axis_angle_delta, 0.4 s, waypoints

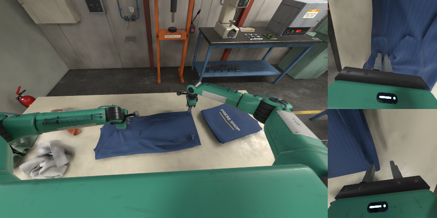R 649 -219 843, 0 0 -100, 100 -1 0, 45. L 519 213 888, 39 -1 -92, -92 0 -39, 6. Base. Head -3 52. Camera 131 -3 1499, 62 -3 -79, -5 -100 0

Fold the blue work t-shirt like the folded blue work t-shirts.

right position: 0.0 0.0 0.0
left position: -2.1 -0.2 -1.5; rotation: 0.03 -1.00 -0.01 2.4; gripper: 0.5
base: 0.0 0.0 0.0
head: -0.1 0.0
